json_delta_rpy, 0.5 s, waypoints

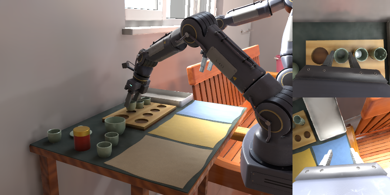R 437 -309 182, 25 -6 -97, -25 -97 -1, 58. L 667 14 58, 40 -4 -91, -10 -99 0, 45. Base. Camera 31 1024 411, 47 -84 -27, -87 -49 0

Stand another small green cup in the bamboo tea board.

{"right": {"position": {"x": 0.0, "y": -0.3, "z": -0.1}}, "left": {"position": {"x": 1.1, "y": -0.8, "z": -7.0}, "grip": 0.37}}
